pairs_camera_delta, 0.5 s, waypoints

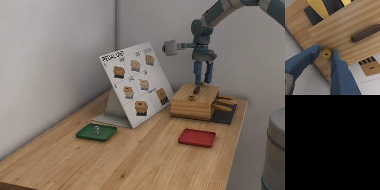R 258 -58 1762, -1 95 30, -90 12 -42, 36. Base. Camera 561, 2 -95 -30

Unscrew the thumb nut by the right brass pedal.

position x=+2 y=+2 z=+7 rotation rx=-0.2 ry=+20.0 rz=+6.7 grip=-15 | base forward=+0 left=+0 turn_left=+0.0
